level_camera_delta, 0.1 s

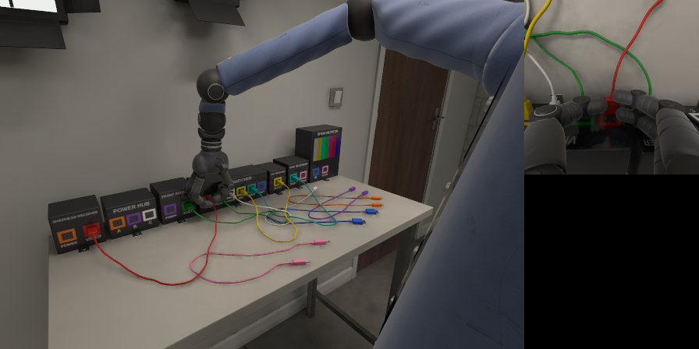R -163 376 809, -8 100 3, -82 -5 -57, 10, tips 0 -18 158, 15 11 162, -15 18 161. Base. Camera 423, 0 33 95, 100 0 0

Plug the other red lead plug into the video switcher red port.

R497505505500500501490t500514493i500486492m500487493 B500500500
